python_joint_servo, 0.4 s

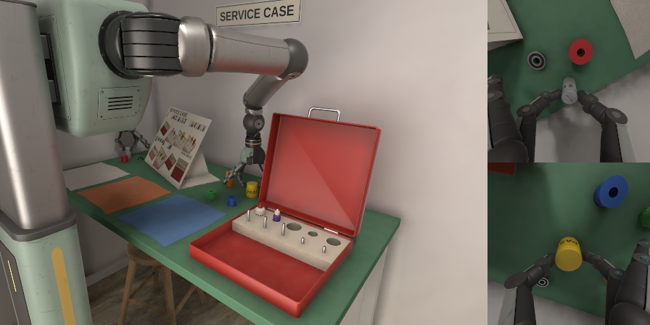R joints 90 21 -118 85 -62 2 32, 551 -128 50, 0 -1 -100, -54 84 -1, 38, tips 0 -29 145, 23 102 130, 0 27 146, -23 102 130. L joints 89 60 -124 53 -61 19 51, 509 634 55, -1 1 -100, -79 61 1, 20, tips 0 21 145, 23 -98 133, 0 -17 147, -23 -98 133. Torso joints 772. Base. Camera -305 -751 481, 75 58 -31, 62 -78 2
right.servo_j([1.571, 0.369, -2.058, 1.487, -1.088, 0.032, 0.557])
right.gripper.move(0.038)
right.move_thumb(0.000, -0.029, 0.145)
right.move_index(0.023, 0.102, 0.130)
right.move_middle(0.000, 0.027, 0.146)
right.move_ring(-0.023, 0.102, 0.130)
left.servo_j([1.549, 1.043, -2.166, 0.928, -1.058, 0.332, 0.892])
left.gripper.move(0.020)
left.move_thumb(0.000, 0.021, 0.145)
left.move_index(0.023, -0.098, 0.133)
left.move_middle(0.000, -0.017, 0.147)
left.move_ring(-0.023, -0.098, 0.133)
torso.move(0.772)
base.move(0.000, 0.000, 0.000)

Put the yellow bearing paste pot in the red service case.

right.gripper.move(0.022)
right.move_thumb(0.000, -0.020, 0.143)
right.move_index(0.023, 0.093, 0.137)
right.move_middle(0.000, 0.013, 0.142)
right.move_ring(-0.023, 0.093, 0.137)
left.gripper.move(0.005)
left.move_thumb(0.000, 0.011, 0.142)
left.move_index(0.023, -0.088, 0.140)
left.move_middle(0.000, -0.004, 0.142)
left.move_ring(-0.023, -0.088, 0.140)
